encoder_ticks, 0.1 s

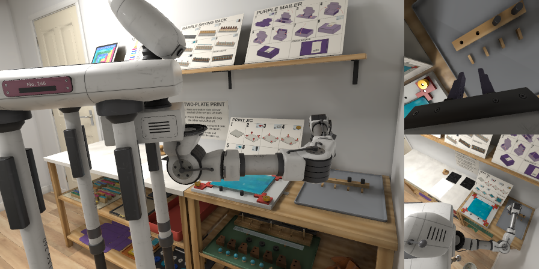R joints 14 86 -81 82 81 -90 27, 794 291 884, 12 11 -99, 65 -76 -1, 31. Torso joints 592. Base. Camera 281 -719 1326, 1 97 -23, 100 -3 -7
2203,3032,1126,2978,2973,1029,2351,31,592,0,0,2048

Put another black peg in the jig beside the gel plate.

2155,3040,1125,2831,2964,1054,2277,31,593,0,0,2048
